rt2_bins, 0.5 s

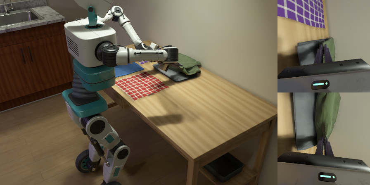R 637 -88 887, 85 3 -53, 53 1 85, 6. L 633 110 886, 83 20 -52, 53 1 85, 6. Base. Camera -517 -1447 1771, 44 73 -53, 85 -53 -2

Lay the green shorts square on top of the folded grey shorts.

0 112 128 113 128 128 128 245 111 128 114 128 128 128 240 128 128 128
